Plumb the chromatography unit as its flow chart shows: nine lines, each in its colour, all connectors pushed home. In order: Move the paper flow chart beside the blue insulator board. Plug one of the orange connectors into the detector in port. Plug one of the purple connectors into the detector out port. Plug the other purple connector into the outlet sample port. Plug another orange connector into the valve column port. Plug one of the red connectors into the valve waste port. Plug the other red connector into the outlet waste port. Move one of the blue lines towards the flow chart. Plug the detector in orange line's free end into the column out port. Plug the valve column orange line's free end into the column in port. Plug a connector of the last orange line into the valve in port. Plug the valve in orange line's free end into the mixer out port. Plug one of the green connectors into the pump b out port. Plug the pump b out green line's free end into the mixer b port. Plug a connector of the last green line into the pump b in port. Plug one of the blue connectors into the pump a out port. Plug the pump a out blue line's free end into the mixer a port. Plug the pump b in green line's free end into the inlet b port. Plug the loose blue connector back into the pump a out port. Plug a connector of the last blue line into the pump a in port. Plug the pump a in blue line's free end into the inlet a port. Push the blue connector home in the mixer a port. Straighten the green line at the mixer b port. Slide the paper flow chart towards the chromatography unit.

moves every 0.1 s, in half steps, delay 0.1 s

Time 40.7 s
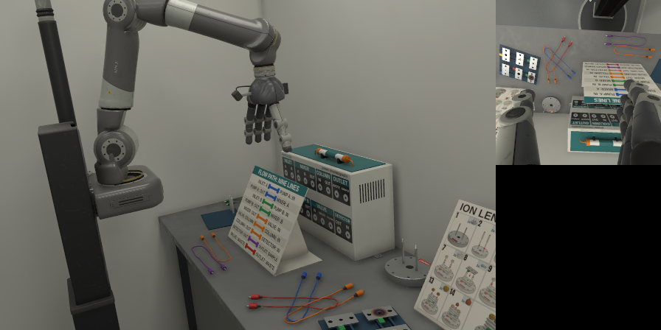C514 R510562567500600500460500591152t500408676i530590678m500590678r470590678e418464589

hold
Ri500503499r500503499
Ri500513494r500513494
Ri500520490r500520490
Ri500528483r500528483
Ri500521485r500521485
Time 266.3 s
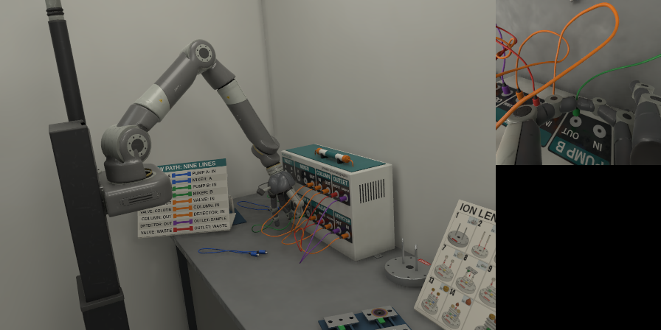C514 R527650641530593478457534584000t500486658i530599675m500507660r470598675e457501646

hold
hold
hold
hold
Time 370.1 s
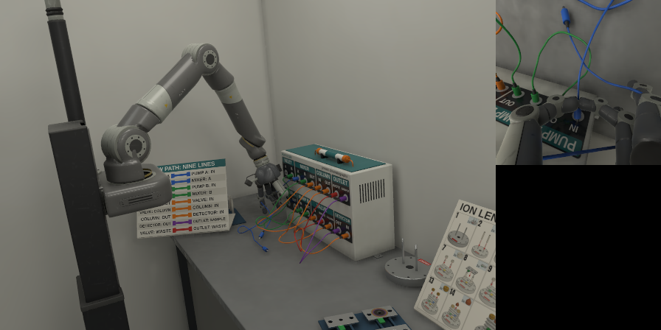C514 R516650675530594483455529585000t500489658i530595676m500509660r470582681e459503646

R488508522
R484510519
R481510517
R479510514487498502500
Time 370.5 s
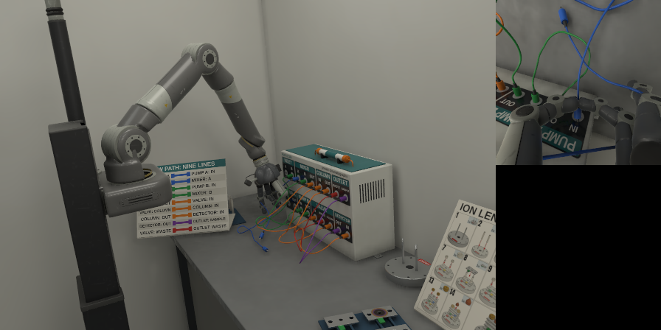C514 R515650675530594483455529584000t500489658i530595676m500509660r470582681e459502646

R482512509484502507500
R485514505482504511500
R491514504482504511500
R495512505484504509500
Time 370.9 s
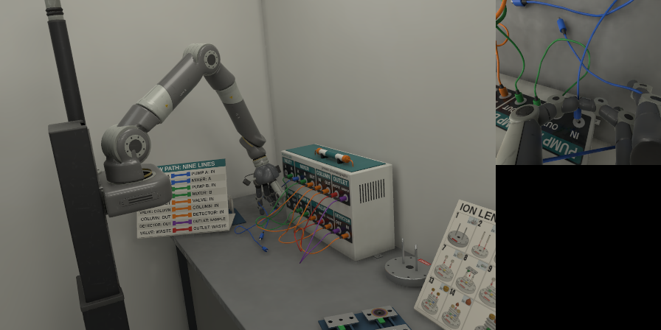C514 R513650673525595479457530585000t500489658i530595676m500509660r470583681e461503644

R496510509489502506500
R493508513
hold
hold
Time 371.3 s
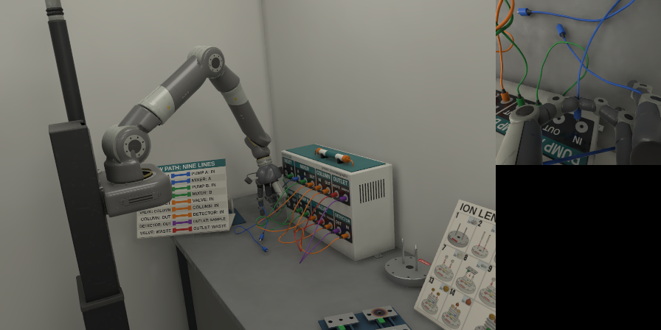C514 R513651671519595475458531586000t500489658i530595676m500509660r470585680e464505643

hold
hold
R492510519
R492510523
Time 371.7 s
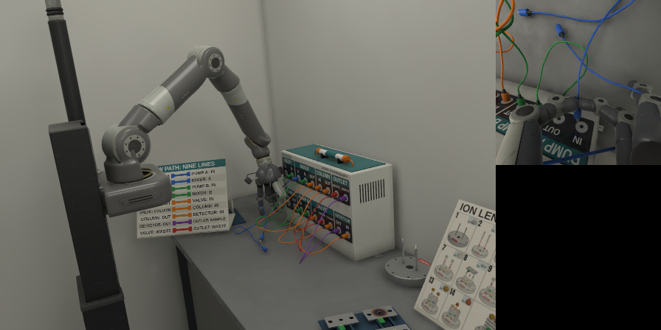C514 R513651671519595475458531586000t500489658i530595676m500509660r470585680e464505643

R493510525
R497510528
R499512528
R499514526
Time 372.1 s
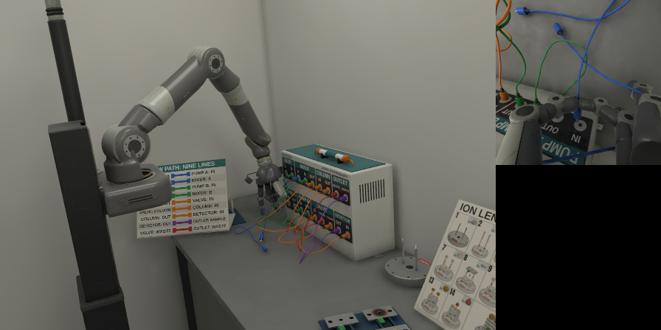C514 R514651673519595476459530586000t500489658i530595676m500509660r470584681e464506644

R499516524
R499516524
R497514524
R496512524488494498500
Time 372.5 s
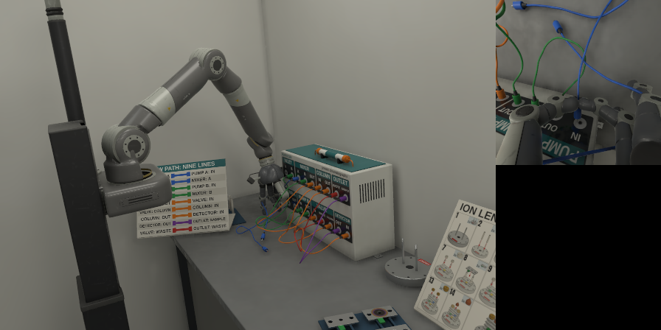C514 R516652674519595477459529586000t500489658i530595676m500509660r470583681e465508644

R493510525489492496500
R493506527491490492500
R491504527494488489500
R488502528494486487500
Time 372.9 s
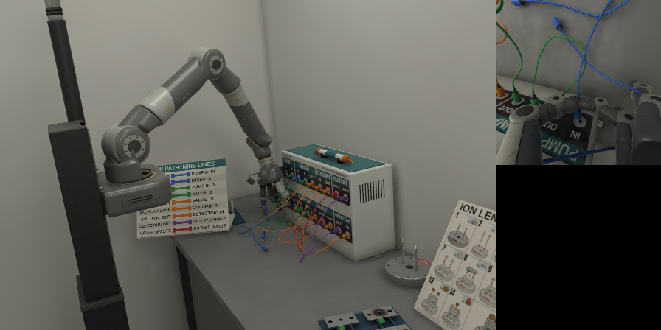C514 R516651674522595478458530586000t500489658i530595676m500509660r470582681e464507644

R488502528494488489500
R489504526493490493500
hold
R490510522488494498500
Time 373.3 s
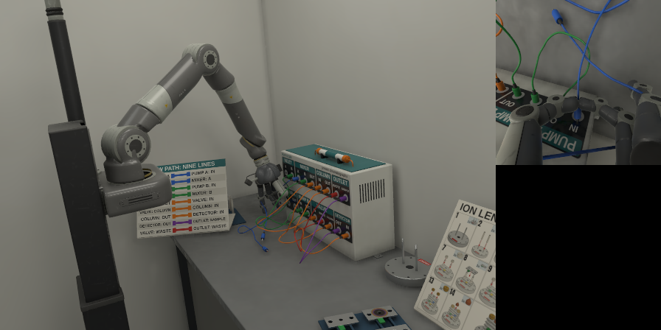C514 R516650675530594483456529585000t500489658i530595676m500509660r470582681e460503645

hold
hold
R493510527488494498500t500512493i500504498m500481488r500516493
R494512529t500518487m500471478r500517493
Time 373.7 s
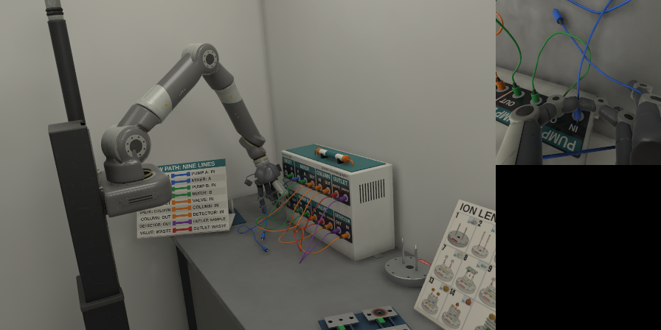C514 R516650675530594483456529585000t500489658i530595676m500509660r470582681e459503646

R496512530490492500500t500520485i500502499m500469475r500515494
R502512533490490500500t500521485i500499501m500468474r500512495
R506510534i500498501r500510495
R509508536488492498500i500498501
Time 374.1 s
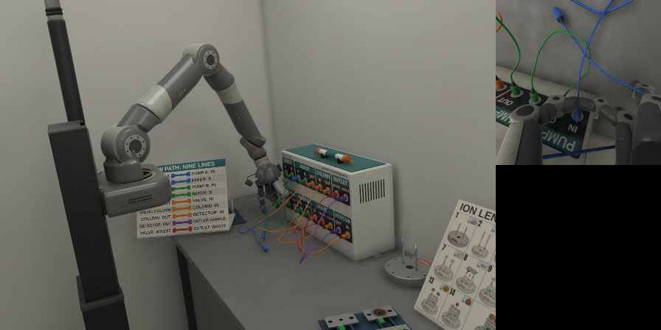C514 R516650675530594484454529584000t500489658i530597675m500509660r470585681e460503645

R510510534
R508510534
R504510533t500519486m500468476r500513494
Rt500518487m500470477r500514494
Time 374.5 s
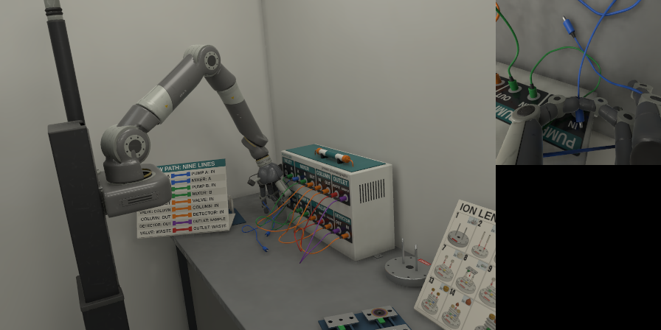C514 R518650676531594485452529583000t500490658i530595676m500509660r470582682e461504645

R500510531
Rt500519486i500501500m500469476
Rt500520485m500468475
hold
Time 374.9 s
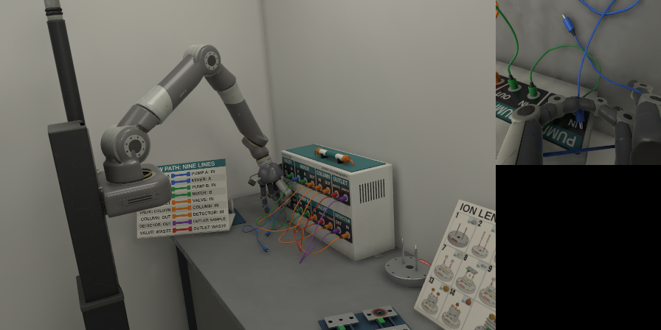C514 R519650677531594485452529583000t500490658i530595676m500508660r470582682e461504645

R496512530t500519486i500499500m500469476r500513494
R489512526t500516489i500498500m500473481r500512495
R481512523t500513491m500478485
R472512517485498501500t500512492m500480487
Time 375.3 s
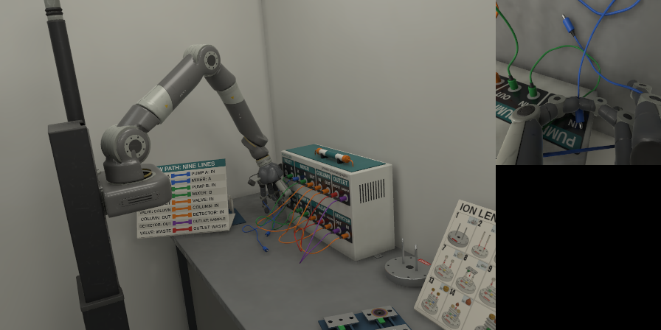C514 R518650676531594485452529583000t500490658i530594676m500508660r470581682e461504645

R467512512483500503500t500510494i500501500m500484490r500514494
R468512506482504507500t500508495i500503499m500487492r500516493
R476512499482508509500i500504498m500487492r500517492
R485512501482510509500
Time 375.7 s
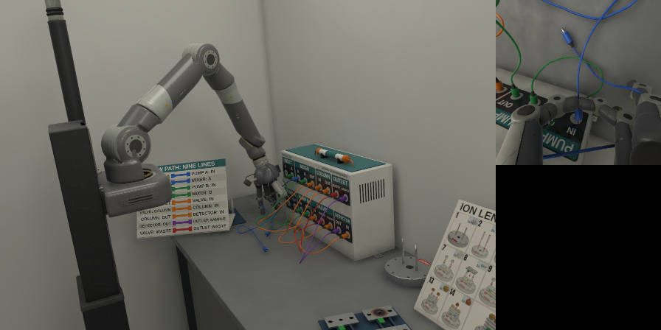C514 R514650674527594482454529584000t500490659i530594676m500509661r470581683e460503645

R493510505482508509500t500509494i500502499m500486491r500514493
R494508509487504506500i500500501r500511495
Ri500498501
R493506515490496500500r500509496
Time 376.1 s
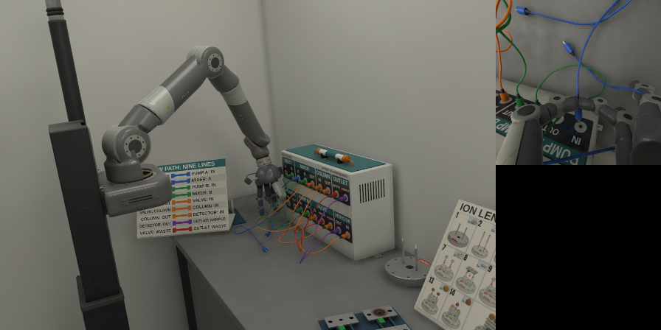C514 R513651672519595476459530586000t500490659i530597675m500509661r470586680e464505644

Rr500508496
hold
hold
R492508519
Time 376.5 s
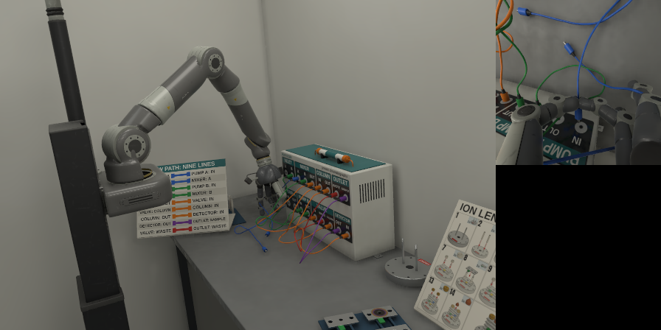C514 R513651672519595475458531586000t500490659i530595676m500509661r470586680e464506644

R492510521
R494510523
R497510524t500508495m500487492r500509496
R501510525
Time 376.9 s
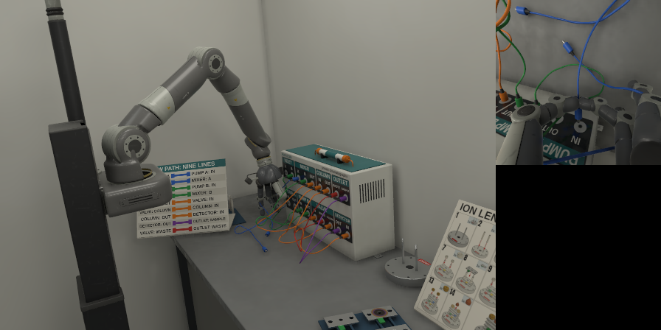C514 R514651672519595475459531586000t500490659i530595676m500509661r470585681e464506644

R501514525
R502514523
R500514522
R498514522
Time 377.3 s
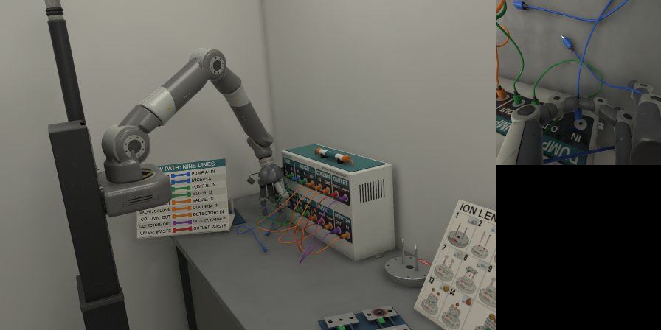C514 R516652673519595476459530586000t500490659i530595676m500509661r470584681e465508644

R497512524
R497508526491494496500
R495506528494490491500
R492502531496486489500
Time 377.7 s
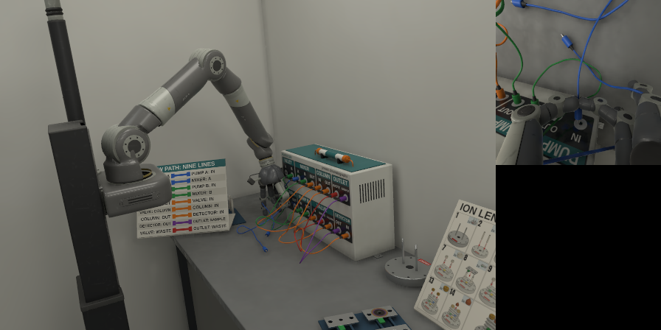C514 R516652673521595477459530586000t500490659i530595676m500509661r470583681e465508644

R488498530496486489500
R488498532494488489500
R490500533494490491500
hold
